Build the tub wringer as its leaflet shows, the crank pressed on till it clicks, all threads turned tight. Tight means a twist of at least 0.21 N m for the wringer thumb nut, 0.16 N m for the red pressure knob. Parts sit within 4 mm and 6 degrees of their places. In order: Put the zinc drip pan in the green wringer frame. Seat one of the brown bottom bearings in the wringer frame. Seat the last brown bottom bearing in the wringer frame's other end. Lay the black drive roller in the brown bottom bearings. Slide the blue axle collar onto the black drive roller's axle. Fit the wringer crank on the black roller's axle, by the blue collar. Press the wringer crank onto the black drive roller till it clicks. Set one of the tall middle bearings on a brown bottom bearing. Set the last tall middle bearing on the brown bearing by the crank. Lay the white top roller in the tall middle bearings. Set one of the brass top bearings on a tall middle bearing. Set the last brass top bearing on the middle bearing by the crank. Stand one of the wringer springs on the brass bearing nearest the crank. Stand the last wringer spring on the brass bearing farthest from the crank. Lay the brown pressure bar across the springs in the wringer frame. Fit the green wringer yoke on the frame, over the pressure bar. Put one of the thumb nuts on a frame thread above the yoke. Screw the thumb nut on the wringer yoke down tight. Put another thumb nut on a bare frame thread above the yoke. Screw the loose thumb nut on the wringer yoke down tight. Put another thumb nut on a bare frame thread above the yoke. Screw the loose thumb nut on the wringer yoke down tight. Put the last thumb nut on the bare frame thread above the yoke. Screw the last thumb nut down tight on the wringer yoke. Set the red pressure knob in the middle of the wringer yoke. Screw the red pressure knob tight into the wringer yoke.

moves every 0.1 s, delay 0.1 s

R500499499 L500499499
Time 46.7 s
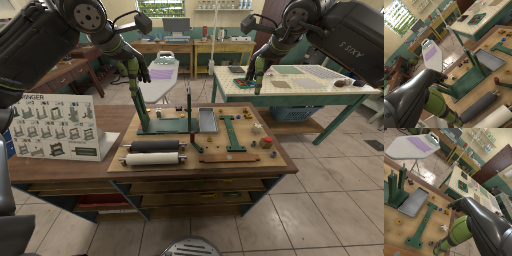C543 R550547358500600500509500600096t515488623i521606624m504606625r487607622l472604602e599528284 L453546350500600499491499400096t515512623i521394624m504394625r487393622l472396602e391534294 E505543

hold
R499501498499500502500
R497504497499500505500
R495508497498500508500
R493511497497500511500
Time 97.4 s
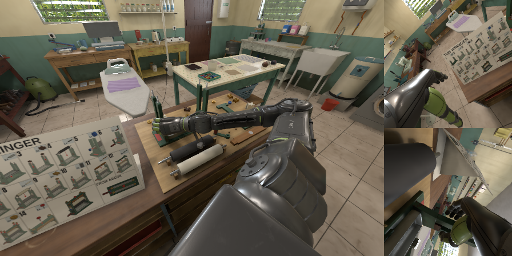C543 R463599363452538579415501448043t515518624i521576626m504576625r487576621l472578609e579559332 L379545224500600500552500415096t515512623i521394624m504394625r487393622l472396602e389545146 E453542

R505456490498504502500
R501450496498505502500
R500446499498505501500
R500446501498506501500
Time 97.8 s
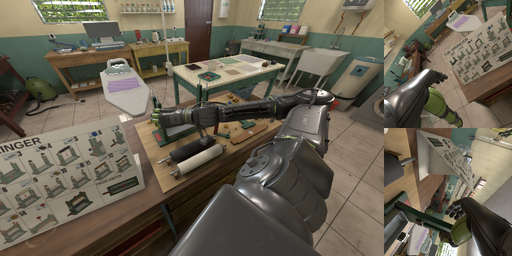C543 R466581358456539581412498453044t515517624i521576626m504576625r487577621l472578609e583550329 L379545224500600500552500415096t515512623i521394624m504394625r487393622l472396602e389545146 E453542

R504448504497509503500
R510452509495513505500
R520461520493520507500
R528474529491525508500
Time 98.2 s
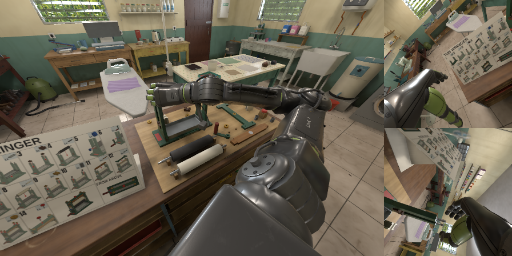C543 R468559360466542584406493466044t515517624i521576626m504577625r487577621l472578609e581552330 L379545224500600500552500415096t515512623i521394624m504394625r487393622l472396602e389545146 E453542

R533485534491528509500
R535492536490529509500
R536495537490530509500
R536496538490530510500
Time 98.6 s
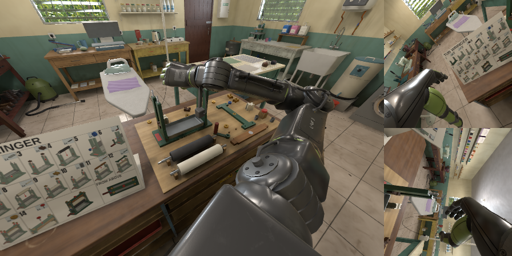C543 R483552374494551586403479506044t515517624i521576626m504577625r487577621l472578609e582550330 L379545224500600500552500415096t515512623i521394624m504394625r487393622l472396602e389545146 E453542

R536496538490529509500
R535496537491528508500e487511510 Le501500500
R529497530493523507500
R521497522495517505500
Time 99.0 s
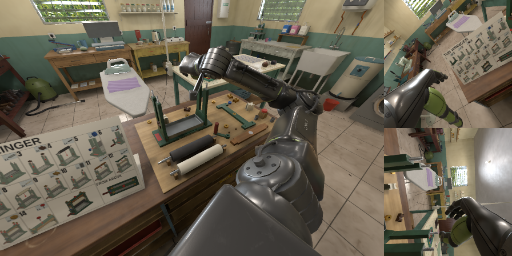C543 R499551390521565573418470550044t515517624i521576626m504577625r487577621l472578609e579554332 L379545224500600500552500415096t515512623i521394624m504394625r487393622l472396602e389545146 E453542

R511499511497509502500
hold
R501499499500501500500
R500499499
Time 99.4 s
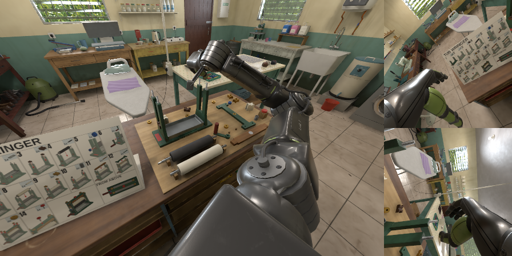C543 R505551395529569566429469563044t515517624i521576626m504577625r487577621l472578609e576556334 L379545224500600500552500415096t515512623i521394624m504394625r487393622l472396602e389545145 E453542

hold
B500500501
B500500510
B500500527
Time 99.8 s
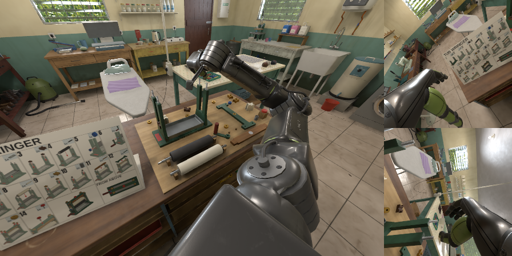C543 R505551395529569566429469564044t515517624i521576626m504577625r487577621l472578609e575556335 L379545224500600500552500415096t515512623i521394624m504394625r487393622l472396602e389545145 E453542

B500501545
B501501556
B501501560
B501500555
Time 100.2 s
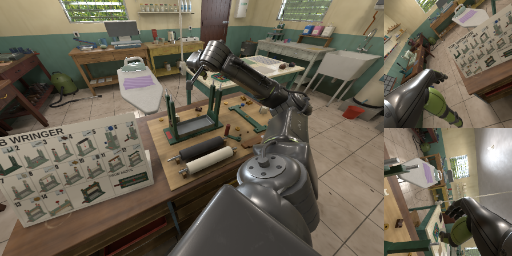C543 R505551395529569566429469564044t515517624i521576626m504577625r487577621l472578609e575556335 L379545224500600500552500415096t515512623i521394624m504394625r487393622l472396602e389545145 E453542

B500500543
B500500526
hold
hold
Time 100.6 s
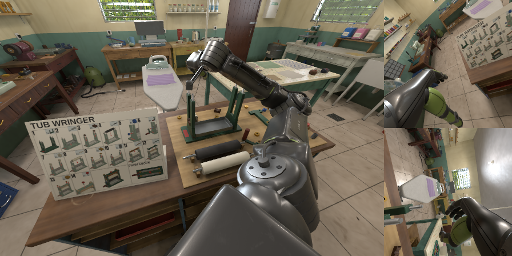C543 R505551395530569566429470564044t515517624i521576626m504577625r487577621l472578609e575556335 L379546224500600500552500415096t515512623i521394624m504394625r487393622l472396602e389545145 E453542

hold
hold
hold
hold
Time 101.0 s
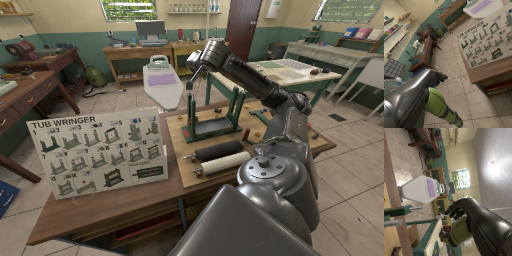C543 R505551395529569566429469564044t515517624i521576626m504577625r487577621l472578609e575556335 L379545224500600500552500415096t515512623i521394624m504394625r487393622l472396602e389545145 E453542

R503510500496500502500
R505523502492500504500
R510536507488500507500
R514543511484500509500
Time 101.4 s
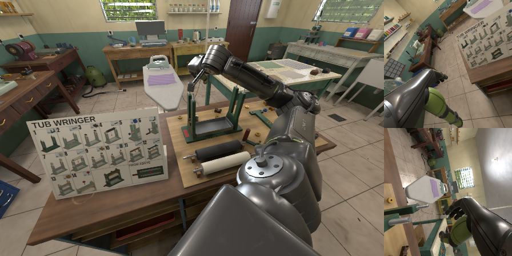C543 R506558396527575560430472566044t515517624i521576626m504577625r487577621l472578609e578554333 L379546224500600500552500415096t515512623i521394624m504394625r487393622l472396602e389545146 E453542

R519544517482500509500
R523541522483501509500
R527538527484504509500
R529536530486509508500
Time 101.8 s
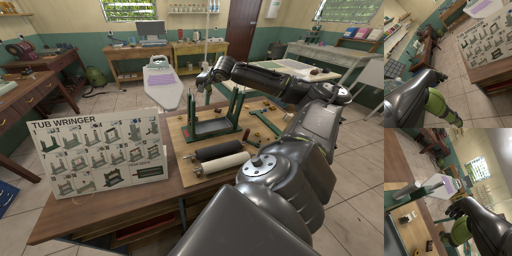C543 R515577404516591538435481573044t515517624i521576626m504577625r488577621l472578609e586545326 L379545224500600500552500415096t515512623i521394624m504394625r487393622l472396602e389545146 E453542

R529535530489518505500
R527534529492525501500
R524532527494530499500
R522529526495532497500
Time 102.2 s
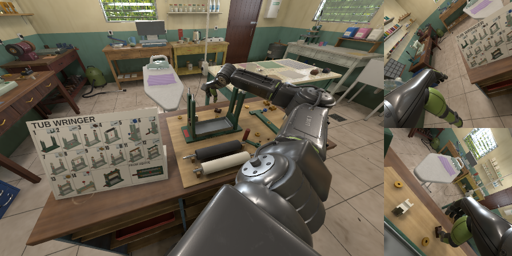C543 R527593415519597518460490591044t515517624i521576626m504577625r488577621l472578609e582550329 L379545224500600500552500415096t515512623i521394624m504394625r487393622l472396602e389545145 E453542

R522527525496533496500
R522527524497534496500
R522527524497534496500e454526520
R521526523497532496500
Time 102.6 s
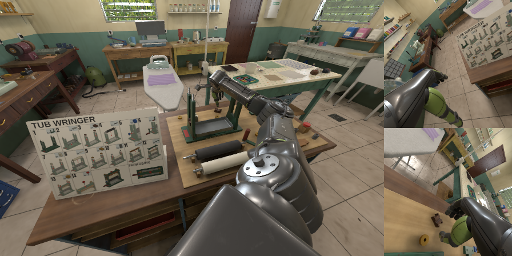C543 R537606426527596500508498600044t515517624i521576626m504577625r488577621l472578609e568566337 L379545224500600500552500415096t515512623i521394624m504394625r487393622l472396602e389545145 E453542

R517521519497527496500
R512515512498519497500
R506506506500510498500
hold
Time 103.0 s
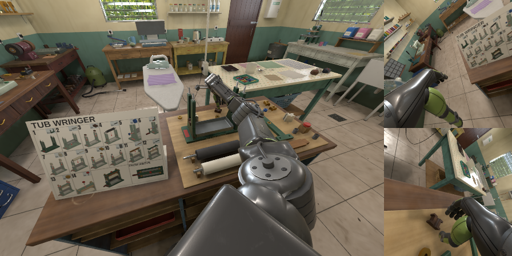C543 R544615432528595486541502591044t515517624i521576626m504577625r488577621l472578609e549571344 L380545224500600500552500415096t515512623i521394624m504394625r487393622l472396602e389545145 E453542

hold
hold
hold
hold
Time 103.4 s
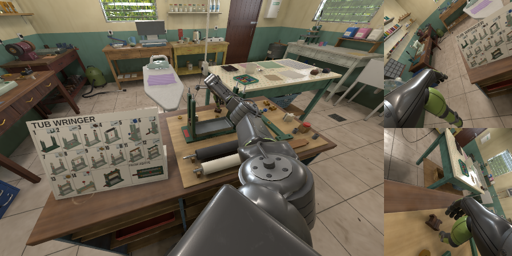C543 R544615433529595486542500591044t515517624i521576626m504577625r488577621l472578609e547571345 L380545224500600500552500415096t515512623i521394624m504394625r487393622l472396602e389545145 E453542

R499498499
R499498498
hold
hold
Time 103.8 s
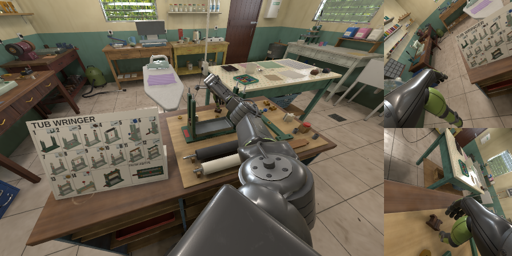C543 R544615433529595486542500591044t515517624i521576626m504577625r488577621l472578609e547571345 L380545224500600500552500415096t515512623i521394624m504394625r487393622l472396602e389545145 E453542

hold
R499508499
R498517499
R498521498
R499520498
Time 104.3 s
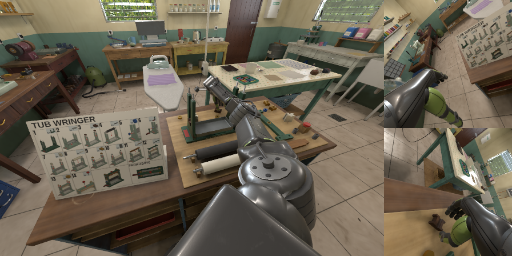C543 R544618433529595486542500591044t515517624i521576626m504577625r488577621l472578609e546572345 L379545224500600500552500415096t515512623i521394624m504394625r487393622l472396602e389545145 E453542

R499512498
hold
hold
Rt500506500i500494500m500494500r500494500l500494500
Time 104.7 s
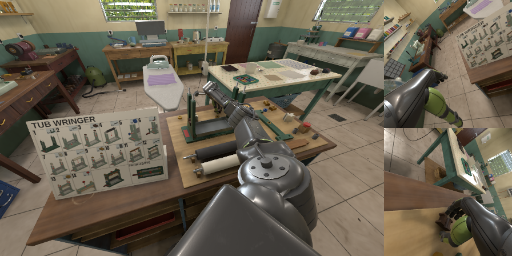C543 R543624432529595487542500591044t515517624i521576625m504577625r488577621l472578609e545575344 L380545224500600500552500415096t515512623i521394624m504394625r487393622l472396602e389545145 E453542

Rt500512501i500488500m500488500r500488500l500488500
Ri500488500m500488500r500488500l500489500
Rt501508499i500495499m500498499r500495500l500495500
Rt502520494i500490497m500495498r500496500l500496500
